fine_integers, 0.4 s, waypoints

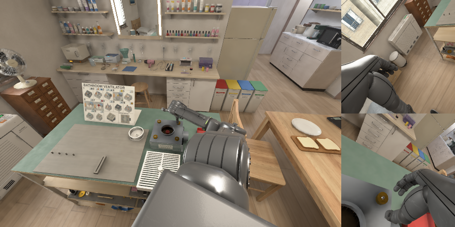R 320 -643 146, 0 0 -100, -3 -100 0, 38, tips 13 14 105, 20 65 105, 6 65 106, -9 33 56, -18 32 50. L 384 414 421, 0 0 -100, -100 0 0, 81, tips 13 10 103, 18 -89 104, 3 -90 105, -11 -90 102, -24 -88 86. Base. Head -62 42. Camera 91 -75 753, 34 -66 -67, -89 -46 0
31995,-64325,14555,-31366,488,18,3824,1259,1414,10469,2001,6486,10533,552,6509,10561,-859,3348,5559,-1813,3230,4991,38389,41369,42095,22190,-22222,-15,8060,1262,1037,10329,1774,-8905,10425,333,-8955,10525,-1055,-9012,10210,-2367,-8788,8574,0,0,0,-10890,7323

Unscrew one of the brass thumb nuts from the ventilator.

33306,-65533,14788,-31385,868,-50,3851,1264,1475,10423,1996,6456,10604,550,6514,10559,-863,3340,5555,-1750,3253,4832,38370,41395,42091,22193,-22224,-8,8060,1262,1037,10329,1774,-8905,10425,333,-8954,10525,-1055,-9012,10210,-2367,-8788,8574,6,-6,5,-10872,7321
